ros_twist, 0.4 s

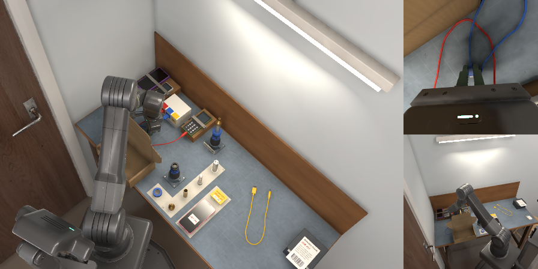R 578 7 13, -7 11 -99, 83 56 0, 12. Base. Camera -320 -318 1644, 50 5 -86, 22 -97 7

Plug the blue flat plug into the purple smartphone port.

twist: {linear: {x: 0.003, y: 0.000, z: 0.032}, angular: {x: 0.00, y: 0.00, z: 0.00}}
gripper: {position: 0.000}
cmd_vel: {linear: {x: 0.000, y: 0.000}, angular: {z: 0.000}}
